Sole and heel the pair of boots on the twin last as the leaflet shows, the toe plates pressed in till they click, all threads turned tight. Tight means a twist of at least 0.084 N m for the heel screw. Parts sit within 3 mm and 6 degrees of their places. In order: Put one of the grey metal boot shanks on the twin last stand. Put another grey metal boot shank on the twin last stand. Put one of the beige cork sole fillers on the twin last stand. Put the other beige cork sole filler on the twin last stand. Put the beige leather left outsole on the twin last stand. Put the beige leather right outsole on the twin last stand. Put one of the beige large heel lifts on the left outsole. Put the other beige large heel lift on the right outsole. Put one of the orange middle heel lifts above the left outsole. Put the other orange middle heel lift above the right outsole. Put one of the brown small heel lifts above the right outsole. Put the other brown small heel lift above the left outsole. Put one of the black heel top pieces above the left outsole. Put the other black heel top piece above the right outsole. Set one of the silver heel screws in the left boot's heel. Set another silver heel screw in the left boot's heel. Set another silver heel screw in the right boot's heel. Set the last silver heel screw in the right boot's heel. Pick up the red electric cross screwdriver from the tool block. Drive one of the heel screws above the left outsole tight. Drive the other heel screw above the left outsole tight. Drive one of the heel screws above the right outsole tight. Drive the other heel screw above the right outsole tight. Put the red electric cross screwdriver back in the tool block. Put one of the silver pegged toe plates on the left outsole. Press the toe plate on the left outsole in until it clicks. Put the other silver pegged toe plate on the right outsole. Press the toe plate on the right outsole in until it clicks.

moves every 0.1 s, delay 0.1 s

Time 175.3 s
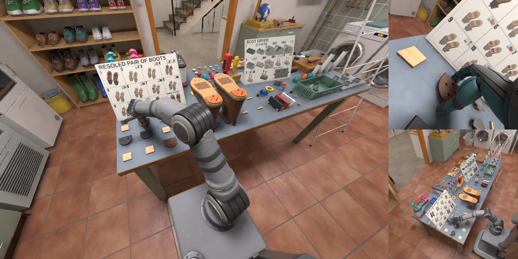C551 R432635375500600502463498593063t513501605i518577605m503576605e503562306 E478550

Rt500504500i500496500m500495500
Rt500504500i500496500m500495500
Rt500504500i500496500m500495500
Rt500504500i500496500m500495500
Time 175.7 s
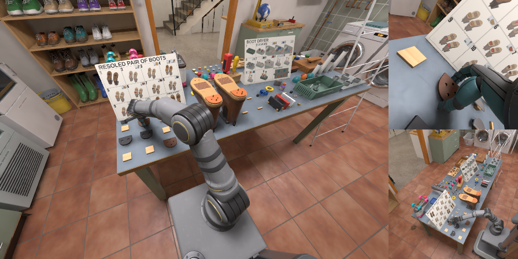C551 R432635375500600502463498593054t513505605i517573605m503571605e503562306 E478550

Rt500504500i500496500m500495500
Rt500499500i500495500m500500499
Rt499500500i501500500m500499500
Rt500511499i500495499m500496499
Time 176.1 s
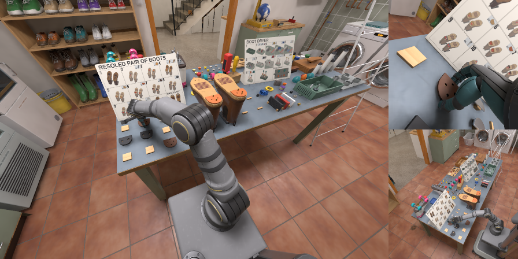C551 R432635375500600502463498593051t513505605i517569606m503569605e503562306 E478550

Rt501523498i500489499m500492499
Rt502530495i499483497m500490498
Rt502528495
Rt502529495i499481497m501488498
